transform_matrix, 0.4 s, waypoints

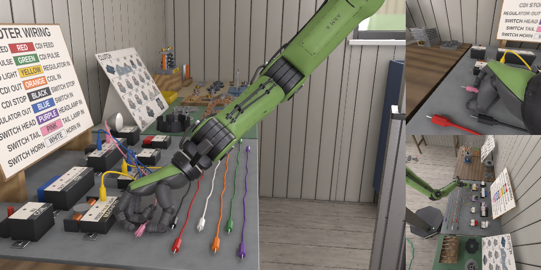R 498 -530 -4, 53 9 -84, 26 -96 6, 9, tips 19 31 105, 18 65 108, 6 43 74, -10 40 66. Base. Camera 999 -177 358, -87 -40 -28, -42 91 0
matrix: 0.807 0.256 0.531 0.498 0.249 -0.965 0.088 -0.530 0.535 0.061 -0.843 -0.004; gripper: 0.009; thumb: 0.019 0.031 0.105; index: 0.018 0.065 0.108; middle: 0.006 0.043 0.074; ring: -0.010 0.040 0.066
base: 0.000 0.000 0.000

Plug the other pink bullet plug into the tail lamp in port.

matrix: 0.810 0.254 0.529 0.497 0.248 -0.965 0.084 -0.532 0.532 0.063 -0.845 -0.007; gripper: 0.004; thumb: 0.018 0.033 0.107; index: 0.019 0.060 0.108; middle: 0.006 0.043 0.075; ring: -0.010 0.040 0.067
